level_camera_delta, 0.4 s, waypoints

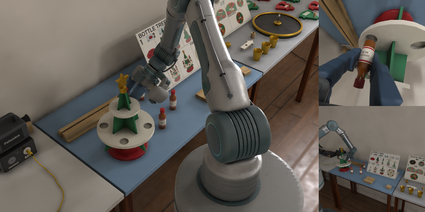R -124 915 1090, -62 70 -36, 50 0 -86, 28. Base. Camera 1074, 0 65 76, 100 0 0

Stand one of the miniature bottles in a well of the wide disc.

R500510501500500500495 B500500500
